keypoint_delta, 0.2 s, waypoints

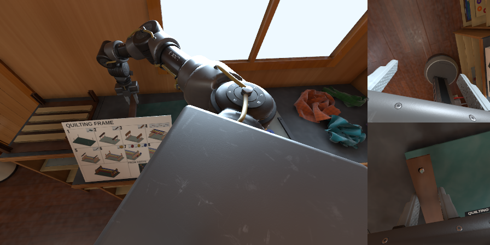R -290 580 592, 4 100 -2, 99 -4 15, 33. L -584 283 -161, 0 100 0, 44 0 90, 110. Base. Head -64 53. Camera 701, 0 80 61, 100 0 0

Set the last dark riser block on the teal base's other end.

R500503498532498508466501498 L499500500 B500500500
